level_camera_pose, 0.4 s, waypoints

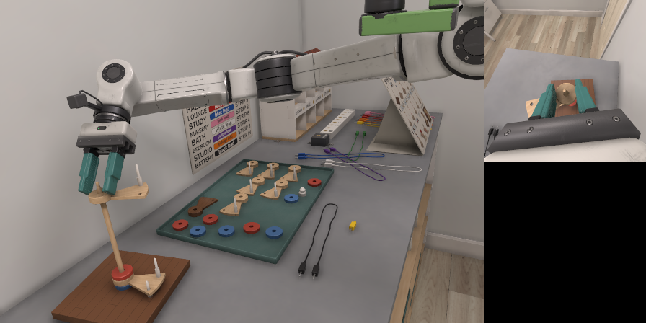R -291 264 584, -12 72 -69, -99 0 17, 38. Base. Camera 509, -4 38 92, 100 10 0
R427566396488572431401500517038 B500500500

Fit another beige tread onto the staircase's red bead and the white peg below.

R428594396488572432402500517030
